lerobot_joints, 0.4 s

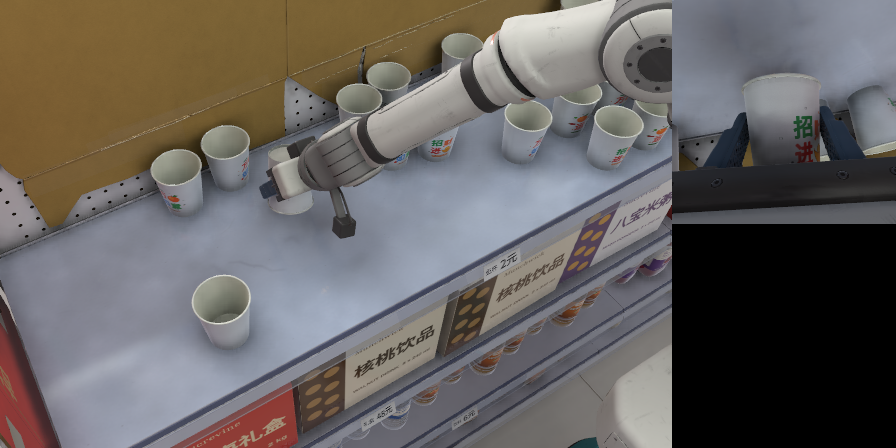R joints -37 42 95 -69 19 100, 657 374 62, 63 11 -77, -2 99 12, 62. Torso joints 588. Camera 16 679 833, 54 -33 -78, -52 -85 0
{"j1.pos": -37.4, "j2.pos": 42.1, "j3.pos": 94.9, "j4.pos": -68.6, "j5.pos": 18.6, "j6.pos": 100.2, "grip.pos": 56, "t1.pos": 587.7}

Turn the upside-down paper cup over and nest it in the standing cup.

{"j1.pos": -36.7, "j2.pos": 42.7, "j3.pos": 88.8, "j4.pos": -27.0, "j5.pos": 24.5, "j6.pos": 67.2, "grip.pos": 56, "t1.pos": 587.7}
